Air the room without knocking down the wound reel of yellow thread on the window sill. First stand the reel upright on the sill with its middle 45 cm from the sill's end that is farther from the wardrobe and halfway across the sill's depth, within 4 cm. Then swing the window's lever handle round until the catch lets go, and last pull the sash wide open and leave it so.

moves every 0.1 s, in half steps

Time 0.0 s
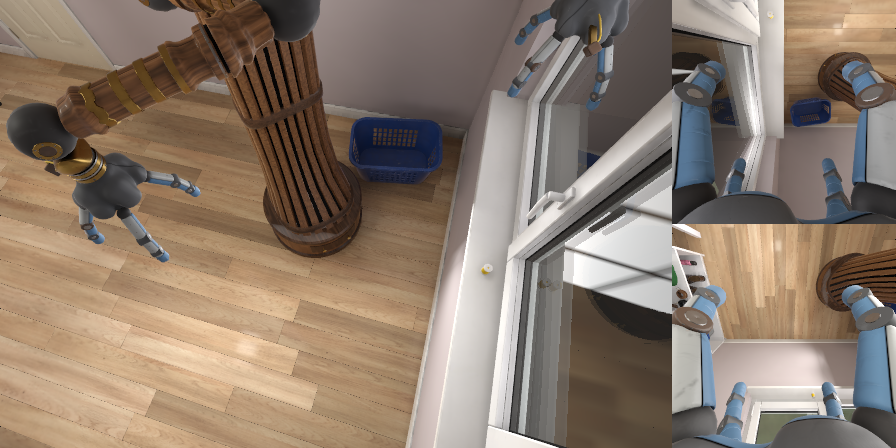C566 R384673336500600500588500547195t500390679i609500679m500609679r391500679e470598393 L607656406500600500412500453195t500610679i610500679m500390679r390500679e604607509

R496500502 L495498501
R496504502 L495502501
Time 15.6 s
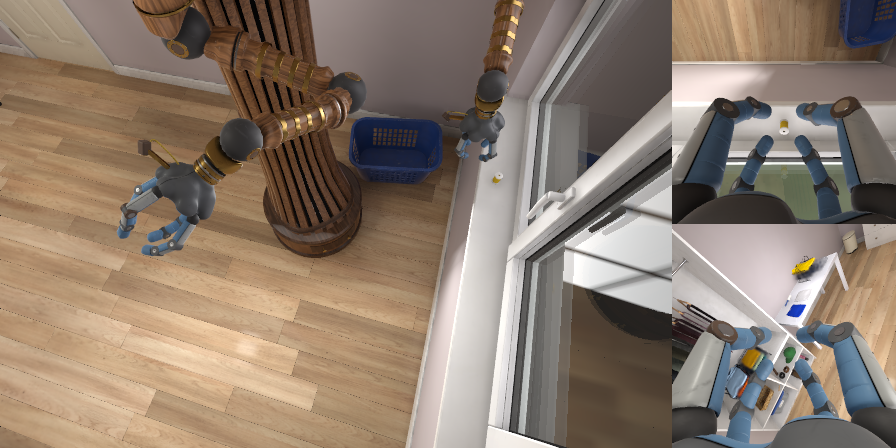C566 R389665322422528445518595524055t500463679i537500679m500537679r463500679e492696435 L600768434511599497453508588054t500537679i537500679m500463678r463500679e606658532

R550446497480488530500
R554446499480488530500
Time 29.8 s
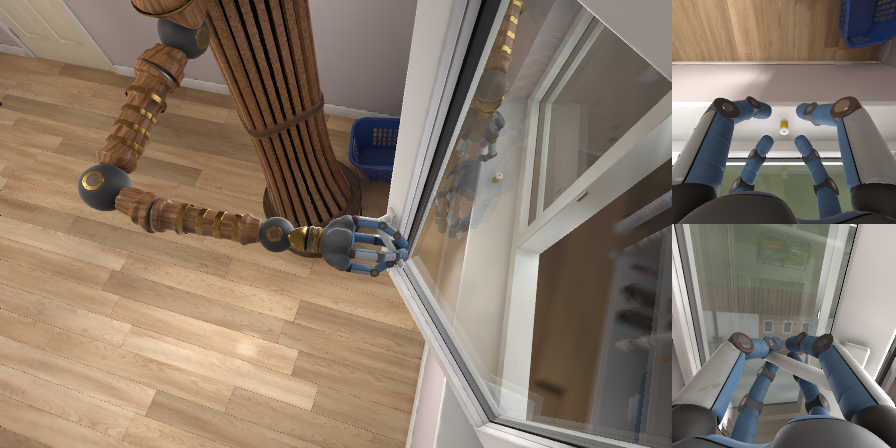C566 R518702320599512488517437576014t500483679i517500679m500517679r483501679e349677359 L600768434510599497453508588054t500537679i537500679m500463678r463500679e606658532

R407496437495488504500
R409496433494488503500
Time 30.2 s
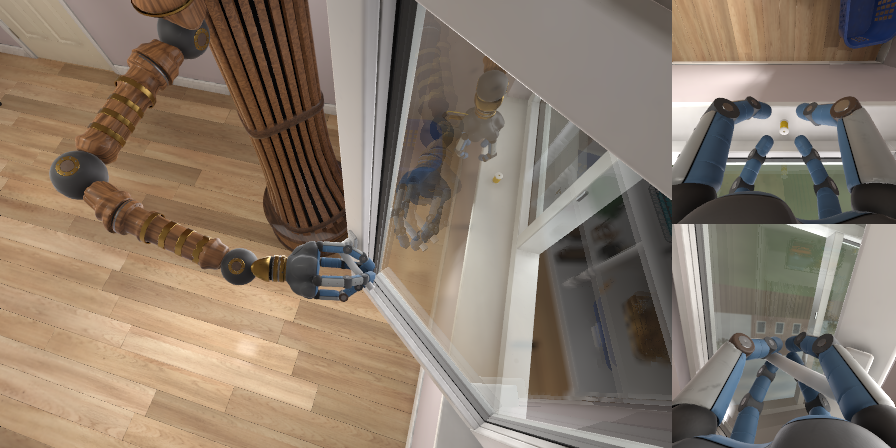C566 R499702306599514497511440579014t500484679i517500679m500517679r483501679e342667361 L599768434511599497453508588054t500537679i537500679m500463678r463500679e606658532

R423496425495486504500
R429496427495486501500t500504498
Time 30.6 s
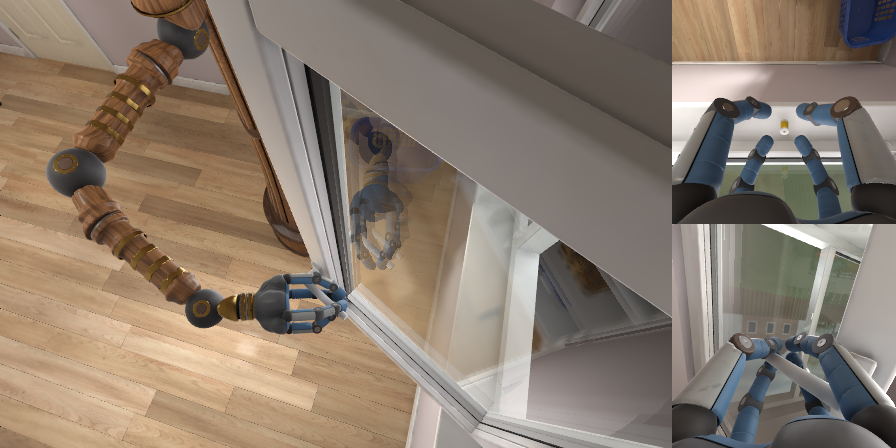C566 R483702291598516507504443582013t500484679i517500679m500517679r484500679e344665360 L599768433511599497453508588054t500537679i537500679m500463678r463500679e606658532

R452496440497488501500
R460496445497490501500t500503498
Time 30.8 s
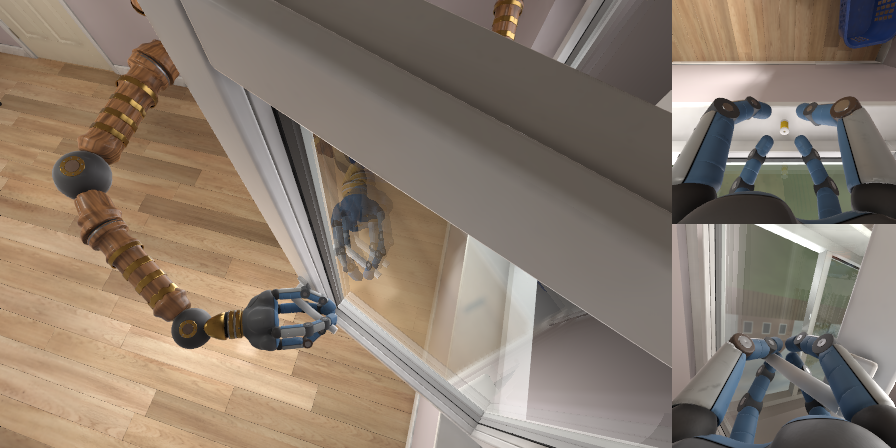C566 R478702284598517511500443582014t500484679i517500679m500517679r484499678e348665359 L599768434511599497453508588054t500537679i537500679m500463678r463500679e606658532

R466496450497490501500
R471496455497492501500
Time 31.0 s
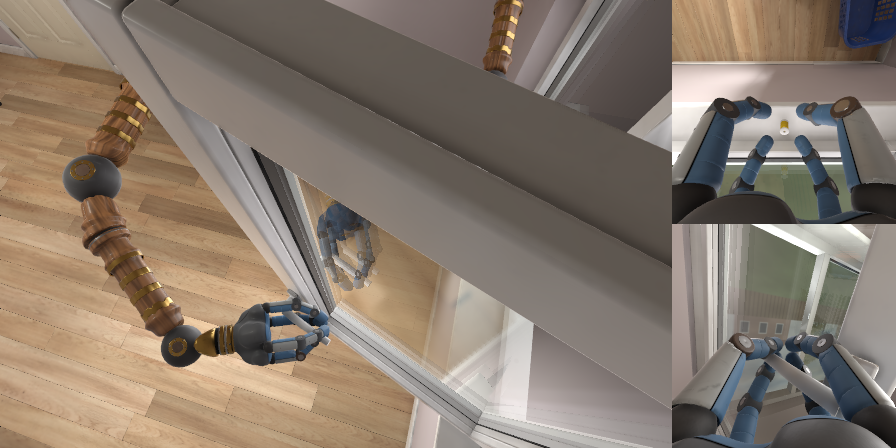C566 R474702278597517515497444583013t500484678i517500679m500517679r484498678e354667357 L599768434511599497453508588054t500537679i537500679m500463678r463500679e606658532

R475496463497494501500t500503499r503496499
R480496470498494499500
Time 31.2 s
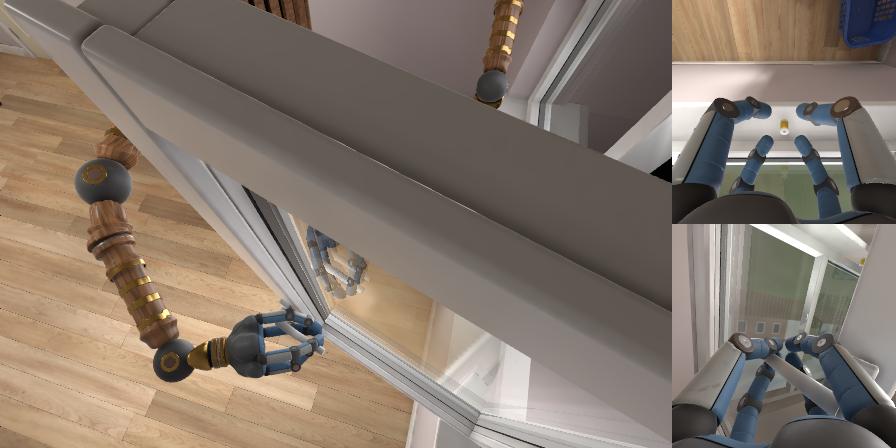C566 R472702275597517517495444583013t500484678i517500679m500517679r484498678e359668355 L599768434511599497453508588054t500537679i537500679m500463678r463500679e606658532

R485496475498494499500r503497499
R488496481t500502499
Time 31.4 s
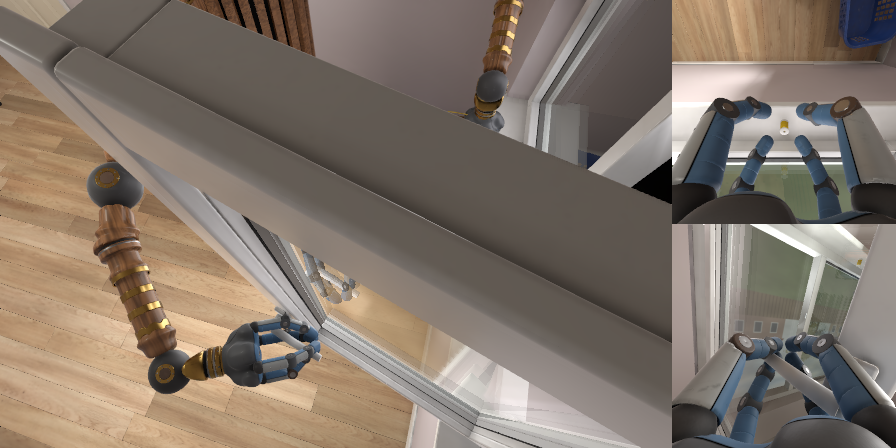C566 R470702271596517520493445583013t500484679i517500679m500516679r484499678e366670354 L599768434511599497453508588054t500537679i537500679m500463678r463500679e606658532

R493496489
Rr502497499
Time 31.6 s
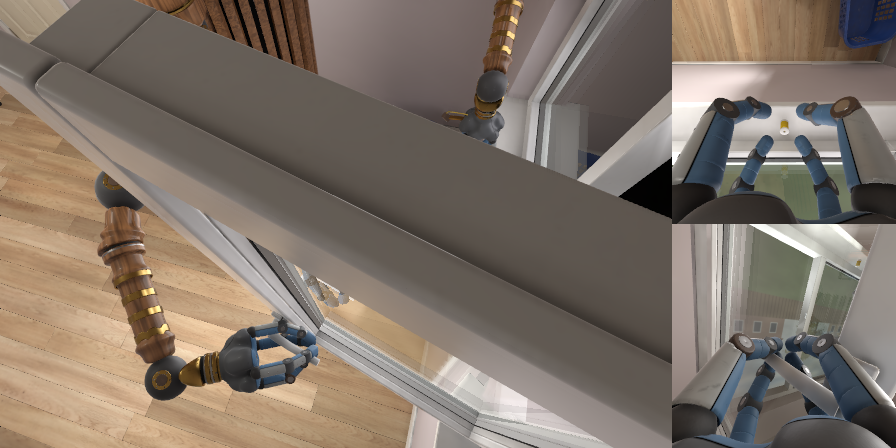C566 R469702269596517520492445583012t500484679i517500679m499516679r484499678e368670353 L599768433511599497453508588054t500537679i537500679m500463678r463500679e606658532

R498496503498500499500
Rr502498499
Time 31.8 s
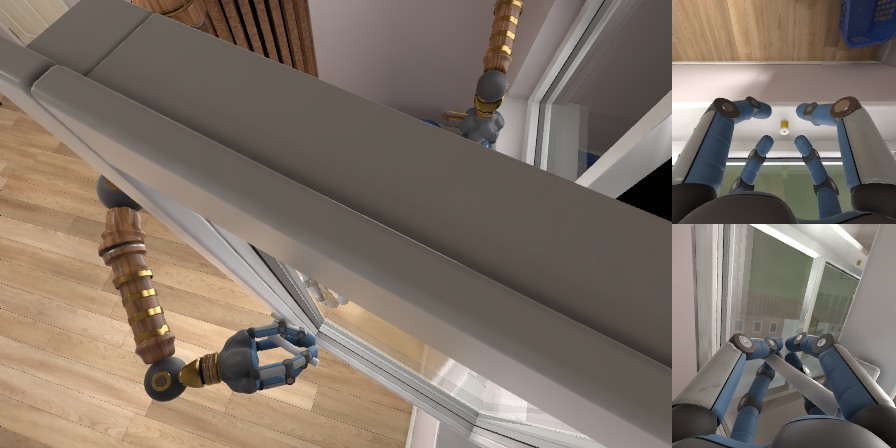C566 R469702269596517521492445583012t500484679i517500679m499516678r484499678e369671353 L599768434511599497453508588054t500537679i537500679m500463678r463500679e606658532

R500496504
Rt500501499m502502501r501498500
Rt500495500i506500500m502508501r495498500
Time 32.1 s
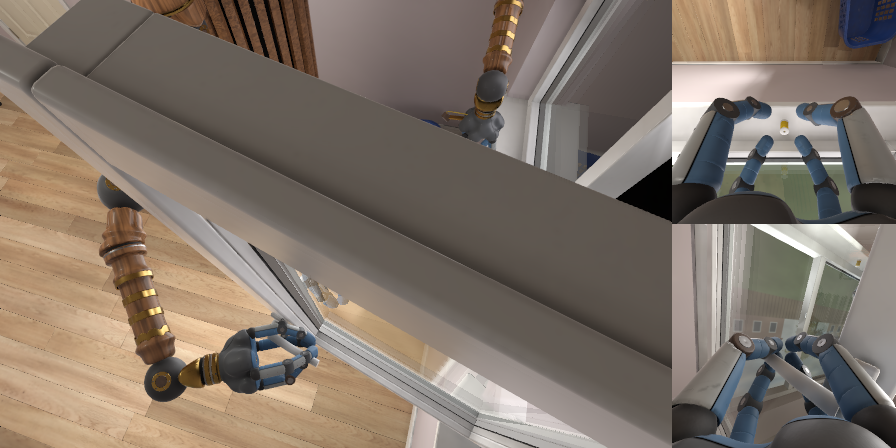C566 R469702269596517521492445583013t500484678i517500679m499516679r484499679e369671353 L599768434511599497453508588054t500537679i537500679m500463678r463500679e606658532

Rt500488500i511500500m502515501r488498500
R497496505t500480499i516500500m502524500r479498499
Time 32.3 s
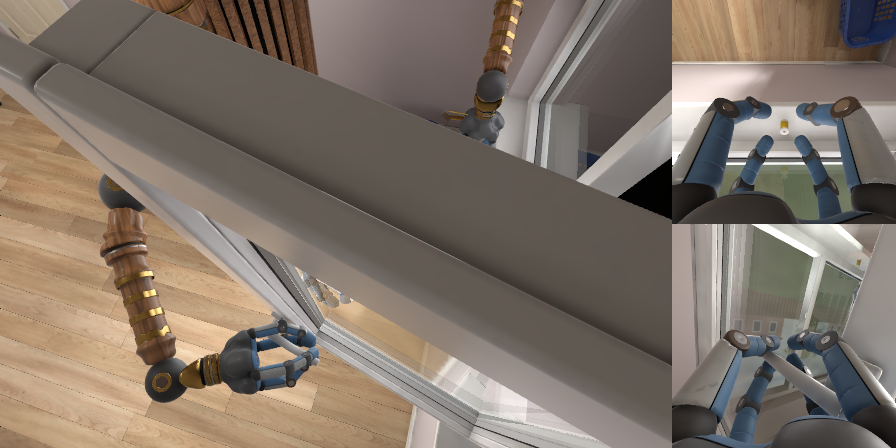C566 R469702269596517521492445583026t500476678i523500678m499522678r478499678e370671353 L599768433511599497453508588054t500537679i537500679m500463678r463500679e606658532

R494496506t500480499i514500500m502526500r478499499
R486498504499502502500t500490500m502521499r482500499 L498498503
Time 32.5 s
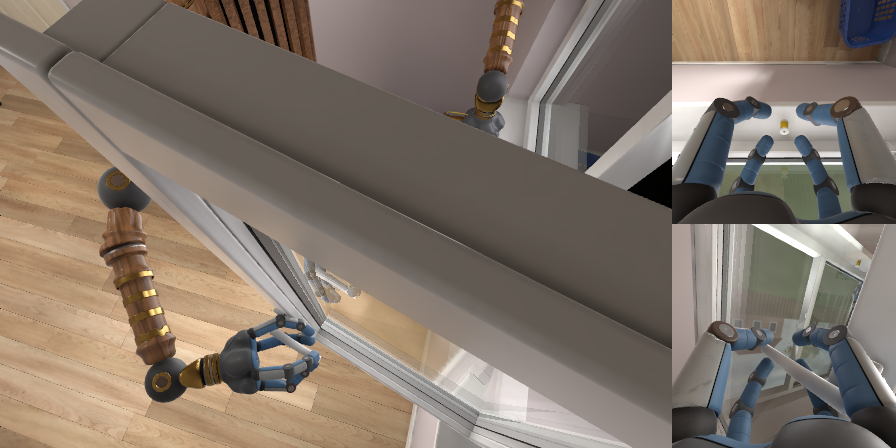C566 R469702269596517521492445583049t500466678i530500678m500534678r467498677e369671353 L600768433511599497453508588054t500537679i537500679m500463678r463500679e606658532

R476498498500504500500t500499501m501514499r496502501
R468498491500508500500m500502501r503502502
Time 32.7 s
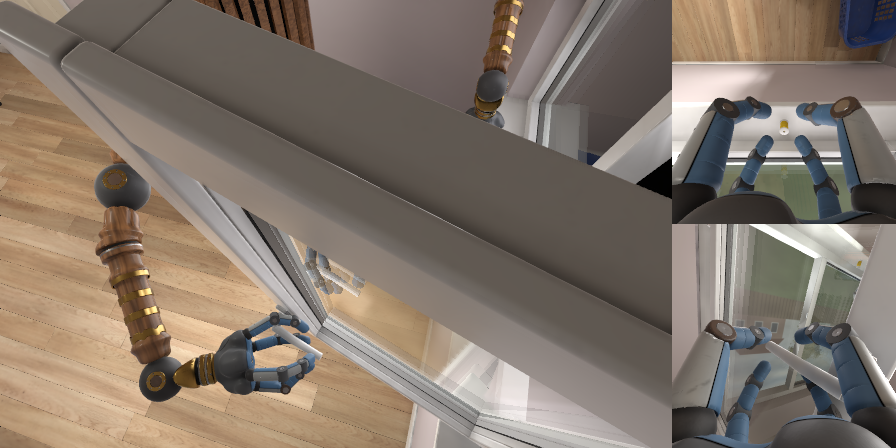C566 R466702268597517519494445583063t500463678i534500678m501546677r460499678e368670353 L599768434511599497453508588054t500537679i537500679m500463678r463500679e606658532

R460500486500512500500t500503501m499492502
R446500485500516500500m499489501
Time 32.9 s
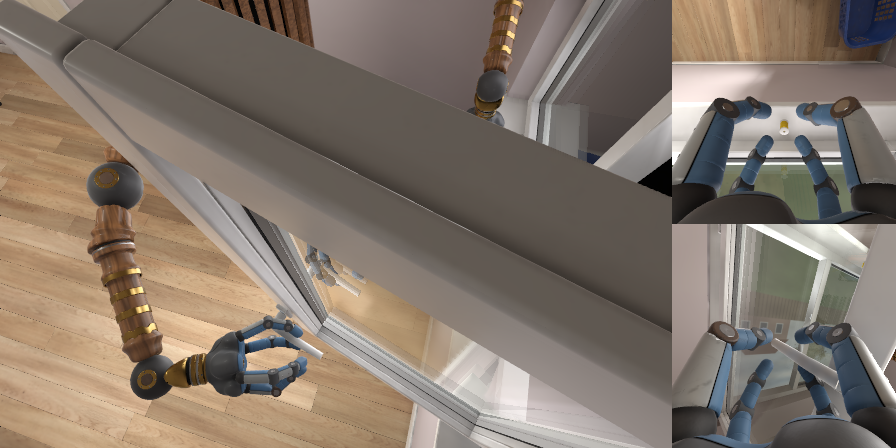C566 R461702266597517514498445584057t500465679i534500678m501541679r464500679e363670354 L599768434511599497453508588054t500537679i537500679m500463678r463500679e606658532

R430498485500522500500r502500500e429490519
R415496490498528499500m500494499e404482530
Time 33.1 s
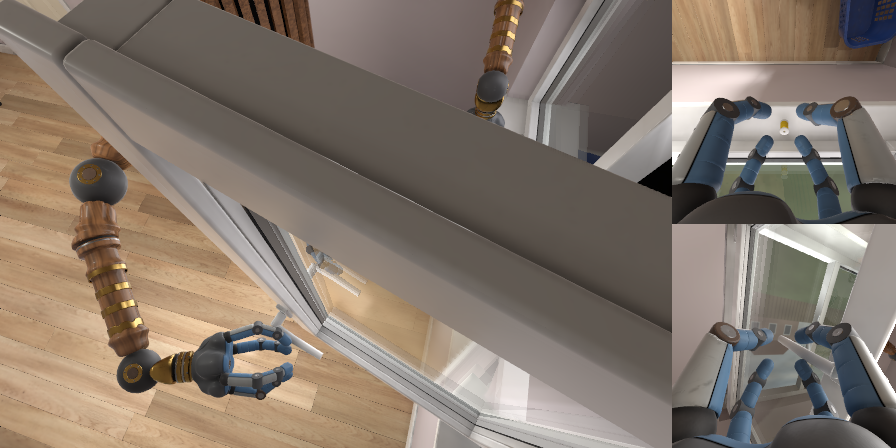C566 R454702263598517505506445583051t500465679i535500679m500536679r465500679e354669357 L600769434510599497453508588054t500537679i537500679m500463678r463500679e606658532

R408498500498532499500
R406498506500534500500m500499500
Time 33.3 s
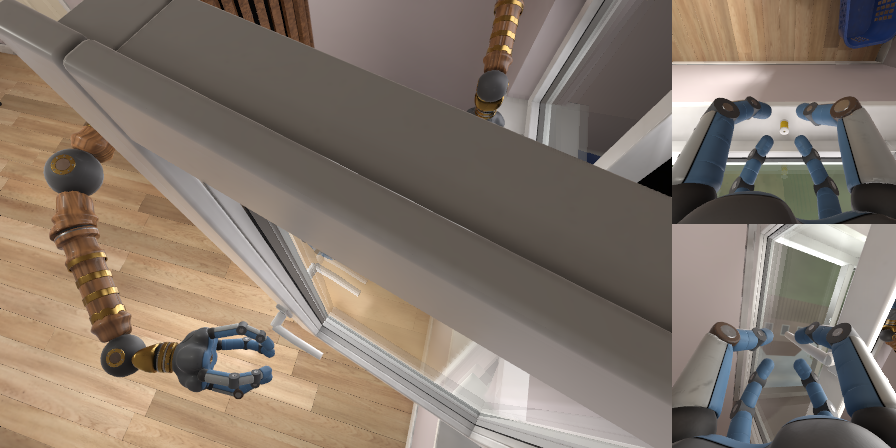C566 R443702263598517492516445582050t500465679i535500679m500535679r465500679e340666362 L599768434511599497453508588054t500537679i537500679m500463678r463500679e606657532

R407498508500532500500
R416496509500528500500
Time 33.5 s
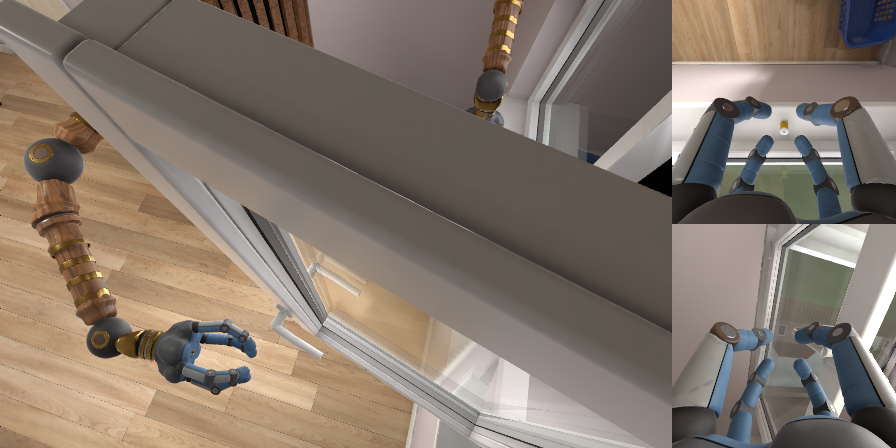C566 R433702263597517481526445580050t500465679i535500679m500535679r465500679e328665369 L599768434511599497453508588054t500537679i537500679m500463678r463500679e606658532

R428498509500522500500
R445498507500516500500
